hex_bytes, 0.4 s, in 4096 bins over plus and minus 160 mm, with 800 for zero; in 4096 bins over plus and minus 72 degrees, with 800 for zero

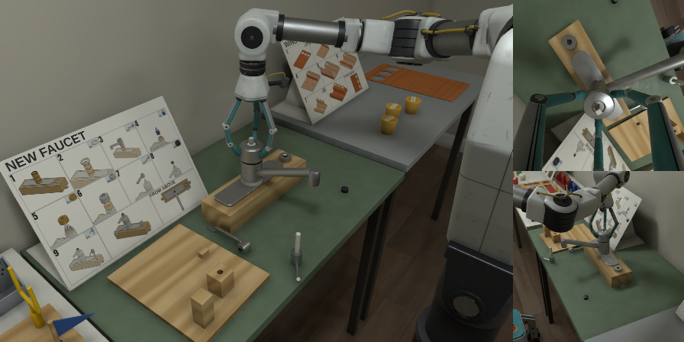R -12 555 921, -2 100 -2, -18 -2 -98, 52, tips 0 -32 198, 27 17 199, -29 17 199. Base. Camera 718, 0 56 83, 100 0 0

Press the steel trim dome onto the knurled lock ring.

804807870800800800C9A800800800800800800800800800800800800
